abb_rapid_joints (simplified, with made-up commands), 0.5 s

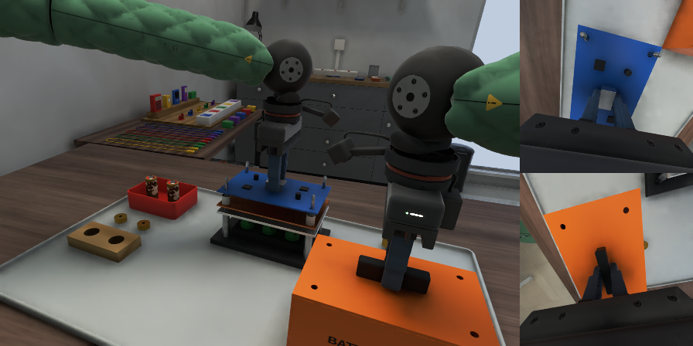R joints 108 59 -108 116 -83 84 -36, 696 -307 137, 0 0 -100, 100 1 0, 16. L joints 104 12 -108 75 -73 79 -30, 885 -94 135, 0 0 -100, -100 0 0, 23. Torso joints 517. Camera 333 -270 389, 86 33 -38, 38 -93 5
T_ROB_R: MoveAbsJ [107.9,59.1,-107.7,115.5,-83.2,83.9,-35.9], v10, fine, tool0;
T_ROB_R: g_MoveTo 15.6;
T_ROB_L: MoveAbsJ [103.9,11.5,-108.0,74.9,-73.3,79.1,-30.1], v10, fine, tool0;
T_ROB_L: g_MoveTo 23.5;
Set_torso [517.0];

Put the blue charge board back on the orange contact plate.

T_ROB_R: MoveAbsJ [107.9,59.0,-107.7,115.5,-83.1,83.9,-36.0], v10, fine, tool0;
T_ROB_R: g_MoveTo 7.7;
T_ROB_L: MoveAbsJ [103.5,11.6,-108.3,75.3,-74.0,78.3,-29.8], v20, fine, tool0;
T_ROB_L: g_MoveTo 50.5;
